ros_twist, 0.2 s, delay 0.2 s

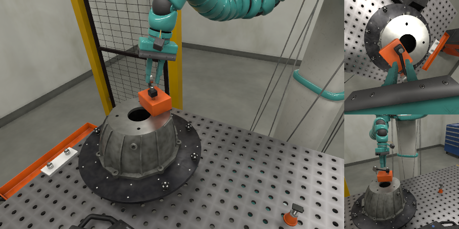R 753 122 406, 26 4 -96, 97 -2 26, 21. Camera 836 723 731, -18 -77 -62, -96 26 -4

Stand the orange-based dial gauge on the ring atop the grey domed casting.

twist: {linear: {x: -0.035, y: -0.006, z: 0.203}, angular: {x: 0.01, y: 0.00, z: 0.01}}
gripper: {position: 0.062}
